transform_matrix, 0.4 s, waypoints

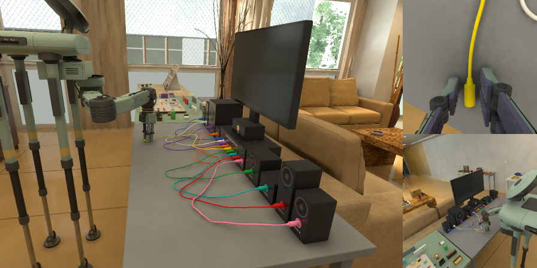R 500 -47 19, -5 -4 -100, 60 -80 0, 25. Base. Camera 484 -1380 487, 23 92 -32, 97 -23 4
matrix: 0.796 0.604 -0.046 0.500 0.603 -0.797 -0.038 -0.047 -0.060 0.003 -0.998 0.019; gripper: 0.025
base: 0.000 0.000 0.000

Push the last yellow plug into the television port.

matrix: 0.796 0.604 -0.049 0.500 0.603 -0.797 -0.038 -0.047 -0.062 0.001 -0.998 0.018; gripper: 0.000
